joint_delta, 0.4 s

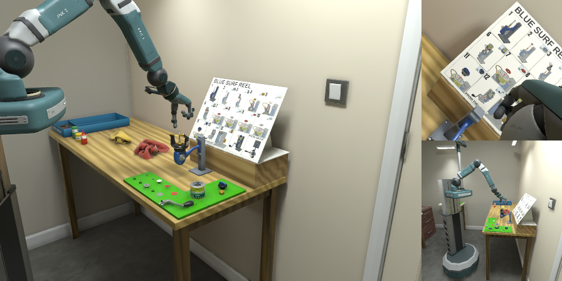R joints -33 46 106 -13 -1, 551 337 1048, 7 3 -100, 83 56 7, 41, tips 15 4 125, 16 76 108, 6 43 74. Torso joints 852. Base. Camera 419 -990 1391, 17 94 -30, 98 -18 0

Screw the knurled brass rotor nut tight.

R498536410692508483t501514482i501494499m500500500 B500500500
